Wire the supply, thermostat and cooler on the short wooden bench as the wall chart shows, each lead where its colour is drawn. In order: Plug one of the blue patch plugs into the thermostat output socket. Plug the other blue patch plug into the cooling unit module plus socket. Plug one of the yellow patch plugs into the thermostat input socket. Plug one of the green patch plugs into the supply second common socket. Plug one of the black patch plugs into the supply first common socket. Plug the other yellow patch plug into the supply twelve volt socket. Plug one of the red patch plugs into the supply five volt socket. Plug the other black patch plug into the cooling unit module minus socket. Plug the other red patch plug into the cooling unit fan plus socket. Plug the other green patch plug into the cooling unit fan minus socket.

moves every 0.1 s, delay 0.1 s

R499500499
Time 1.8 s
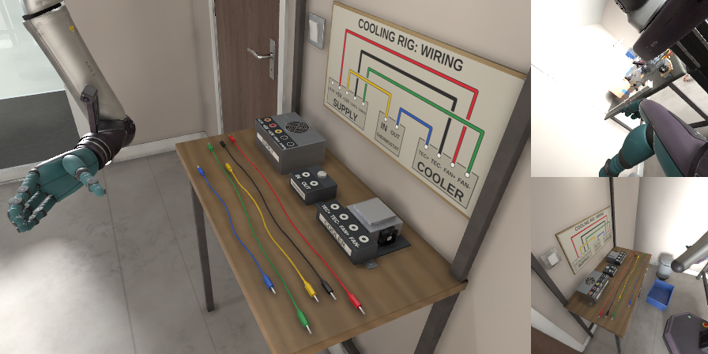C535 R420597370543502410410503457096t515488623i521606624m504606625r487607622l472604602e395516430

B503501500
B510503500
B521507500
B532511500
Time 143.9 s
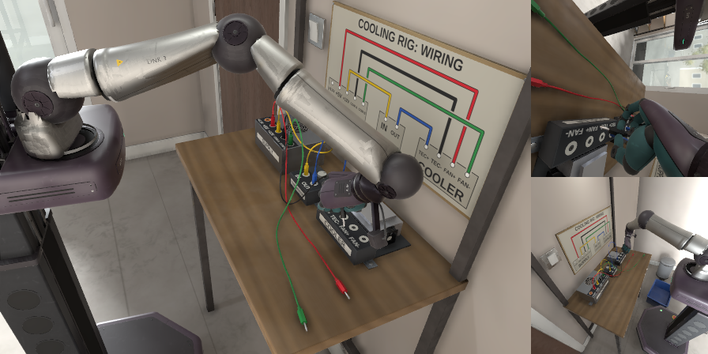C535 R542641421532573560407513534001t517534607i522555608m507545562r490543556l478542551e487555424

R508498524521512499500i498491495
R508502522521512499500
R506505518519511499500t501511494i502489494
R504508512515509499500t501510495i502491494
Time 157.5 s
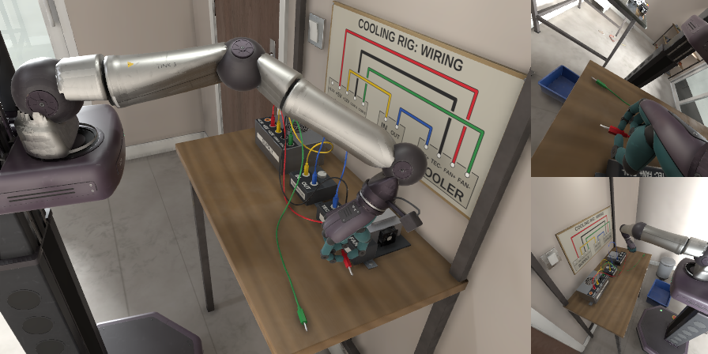C535 R539652394513599510401514491001t517534606i519556608m507545562r490543556l478542551e487567434

R505485517521511498500
R506486518521511498500t501509496
R506488518521511498500t501508496i501492496
R506489519521511498500t501510495i501490495
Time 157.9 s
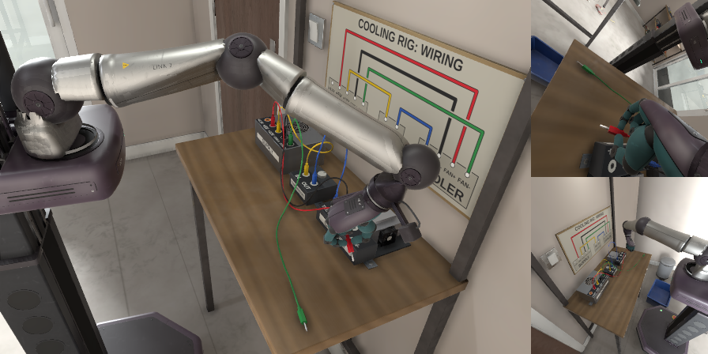C535 R541648400517594529402517505001t517534606i519556608m507545562r490543556l478542551e488563428

R506489519521511498500t502512494i502489493
R506489520520511498500t502510495i502490494
R505490520520511499500t502508496i502492496
R505491520521511499500t501508496
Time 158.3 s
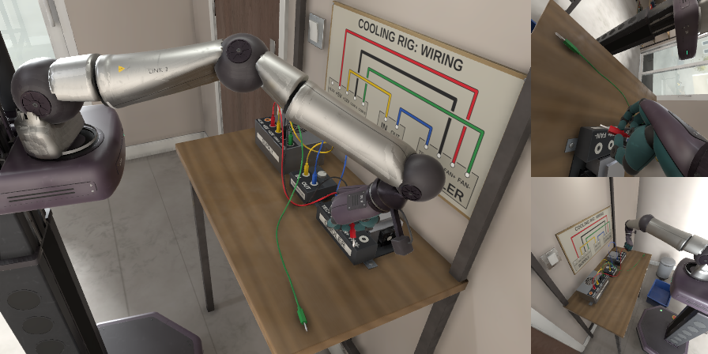C535 R545644408525583549404515524001t518534606i520556608m507545562r490543556l478542551e488561419

R505492520521511498500
R506493521521511498500
R506495522521512498500t502510495i501490494
R506498522521511498500t501508496i500492495
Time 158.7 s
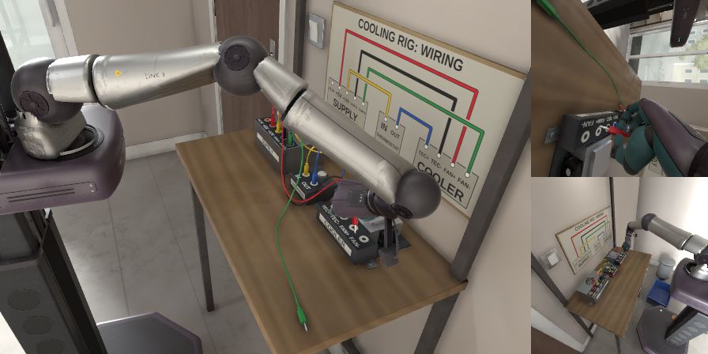C535 R547641416535569564409510539001t517534606i521556608m507545562r490543556l478542551e488561414

R505502519521511498500t502509496i500491495
R504505515518510499500t502508496i500492496
R503508510514508499500
R502507506509505499500
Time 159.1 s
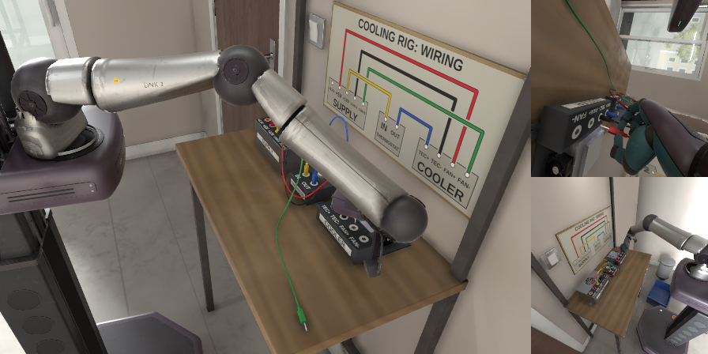C535 R550642421543555572414502550001t518534606i519556608m507545562r490543556l478542551e488563410

R500507503505503499500
R499504501
R498503500
hold
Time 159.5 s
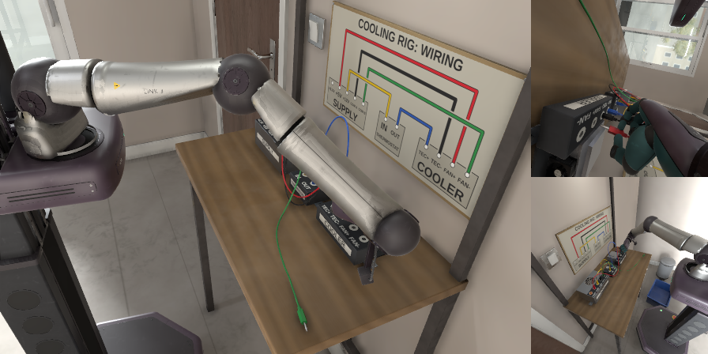C535 R550644422546550573416500554001t518534606i519556608m507545562r490543556l478542551e488566408

R499501500
hold
hold
hold
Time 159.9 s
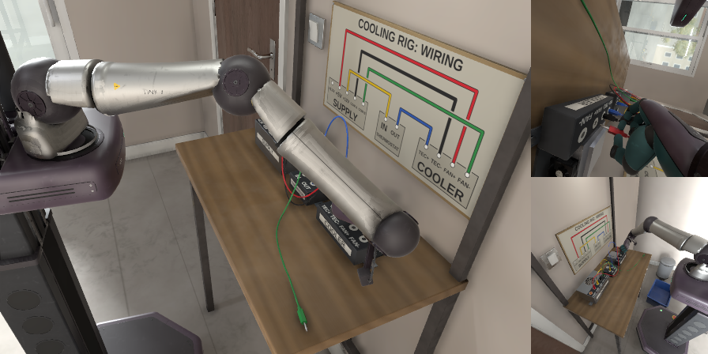C535 R550644422546550573416500554001t518534606i519556608m507545562r490543556l478542551e488567408

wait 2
R498502502
R498505503
R498507504
R499506502
R499504501
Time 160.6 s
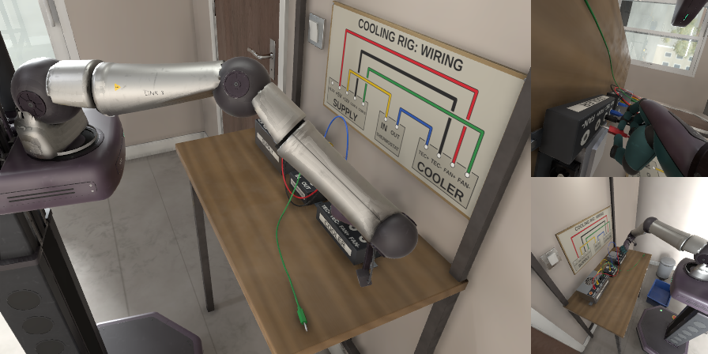C535 R550646423546550573415500553001t518534606i519556608m507545562r490543556l478542551e488568408

R499503500
R499503500
Rt501509496i501491495
Rt502511495i502490494
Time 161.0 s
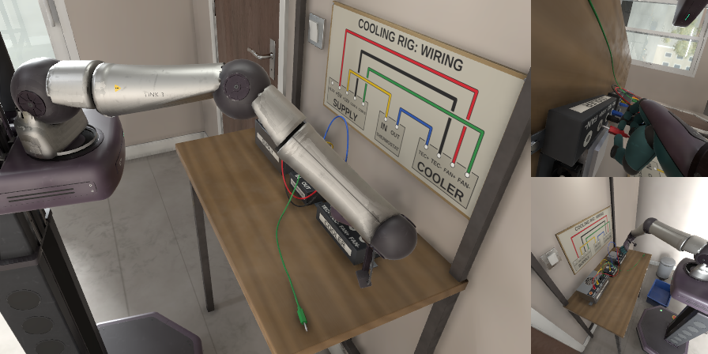C535 R550647423546550573415500553001t517534606i519556608m507545562r490543556l478542551e488569408

Rt503513494i503488493
R498502499t503514492i502486491
Rt503516491i502485490
Rt504517490i504484489
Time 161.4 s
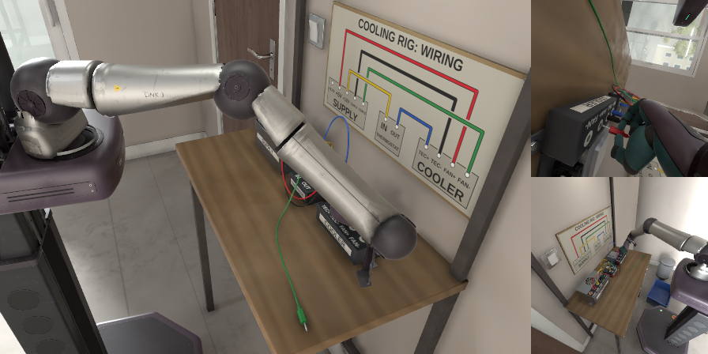C535 R550647423546550573415500553001t517535606i519556608m507545562r490543556l478542551e488569408

hold
hold
hold
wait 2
R499498499
